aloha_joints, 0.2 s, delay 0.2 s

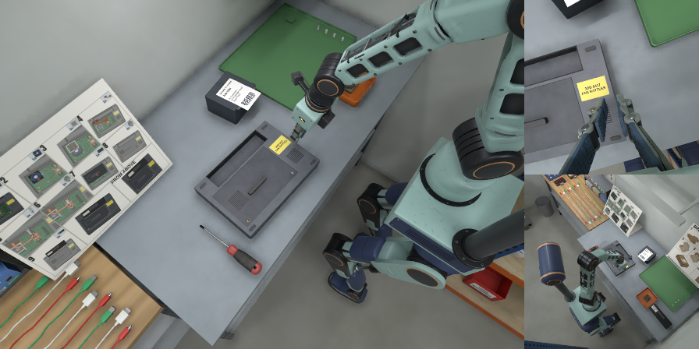R joints -37 13 -22 132 3 25 17, 416 96 85, 20 -1 -98, -7 -100 0, 18. Torso joints 354. Base. Camera 177 574 884, 27 -36 -89, -79 -61 0
[-0.646, 0.235, -0.385, 2.299, 0.053, 0.430, 0.304, 0.13, 0.354, 0.000, 0.000, 0.000]

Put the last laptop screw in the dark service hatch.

[-0.318, 0.300, -0.333, 2.205, 0.179, 0.447, -0.074, 0.13, 0.354, 0.000, 0.000, 0.000]
